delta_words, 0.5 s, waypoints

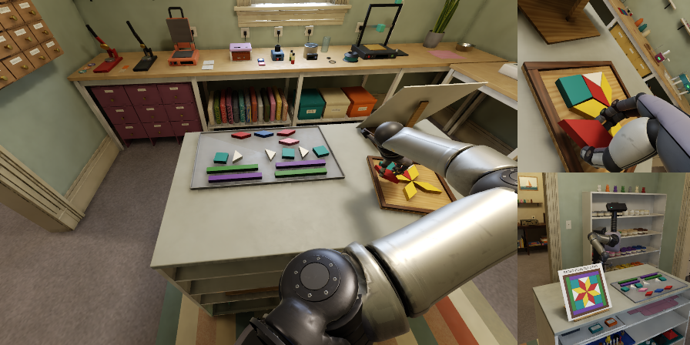R 432 491 454, 0 100 0, 99 0 17, 30, tips 12 18 104, 20 61 105, 5 60 105, -8 36 47. Base. Head -50 47. Camera 554, 0 73 68, 100 0 0

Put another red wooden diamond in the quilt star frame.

R right 105 down 7 near 57 cw 19 close 15t501514497i499492498m500493498r500500500 B500500500
